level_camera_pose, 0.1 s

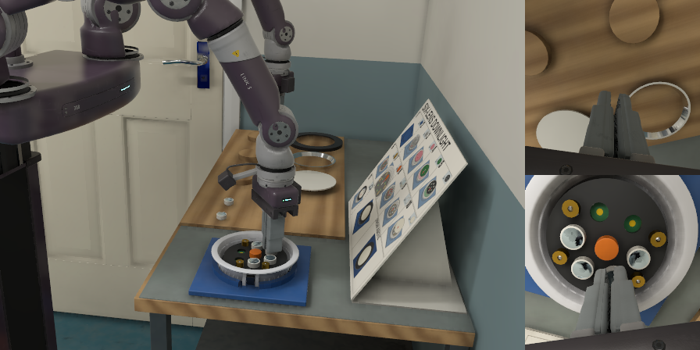R 36 500 952, 0 100 0, -41 0 91, 6. L 48 413 1489, 0 100 -1, 58 0 82, 7. Base. Camera 553, 1 36 93, 100 -4 0
R509625488500600500459500591006 L512603622500600499558500582007 B500500500

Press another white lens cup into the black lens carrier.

R509627488500600500459500591008 L512603622500600499558500582008
